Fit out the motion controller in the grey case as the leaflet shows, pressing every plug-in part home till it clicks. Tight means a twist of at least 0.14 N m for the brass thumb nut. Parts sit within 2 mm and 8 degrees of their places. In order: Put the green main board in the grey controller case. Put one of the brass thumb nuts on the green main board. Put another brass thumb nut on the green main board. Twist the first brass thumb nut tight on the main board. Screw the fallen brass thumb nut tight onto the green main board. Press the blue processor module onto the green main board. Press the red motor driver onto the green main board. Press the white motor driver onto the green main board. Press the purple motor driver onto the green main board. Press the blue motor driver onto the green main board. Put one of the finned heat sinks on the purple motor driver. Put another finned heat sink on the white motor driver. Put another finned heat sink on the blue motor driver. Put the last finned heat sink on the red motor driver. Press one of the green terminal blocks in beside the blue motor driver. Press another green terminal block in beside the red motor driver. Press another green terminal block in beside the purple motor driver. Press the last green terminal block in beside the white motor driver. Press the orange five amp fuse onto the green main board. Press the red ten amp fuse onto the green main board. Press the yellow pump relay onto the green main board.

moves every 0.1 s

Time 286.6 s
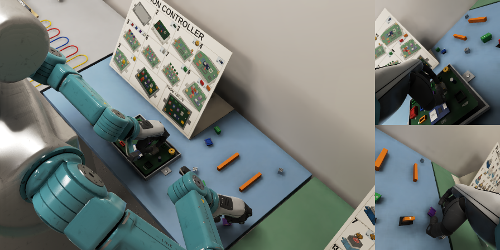C551 R530776388503600500600497506023t516521606i517573607m506543575e513709317 L480775446504600505424506436004t518468607i519442608m506455563e406723479

L501500498
Lt500494496i501508496
L500499499
L499499500
hold
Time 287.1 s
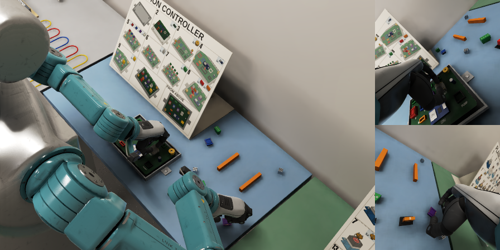C551 R530776388503600500600497506023t516521606i517573607m506543575e513709316 L480774445504600505424506436004t518468607i519442608m506455563e406723478

L500501500
L500502500
L500502500
L500503500
hold
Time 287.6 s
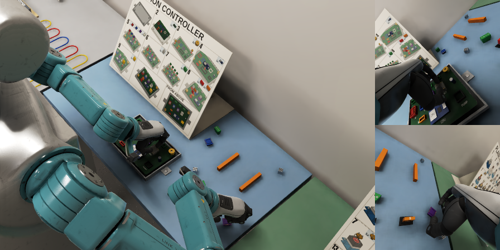C551 R530776388503600500600497506023t516521606i517573607m506543575e513709316 L480775445504600505424506436004t518468607i519442608m506455563e406723478

hold
hold
L500502500
L499502500
hold
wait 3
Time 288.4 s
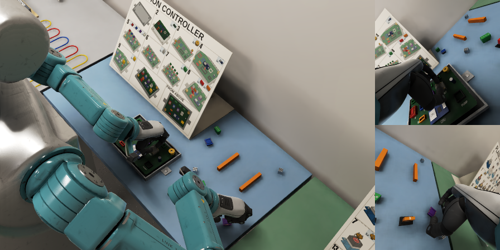C551 R530776388503600500600497506023t516521606i517573607m506543575e513709316 L480775445504600505424506436004t518468607i519442609m506455563e405723478

L500501500
L498500500
hold
L499499501
L499499502
hold
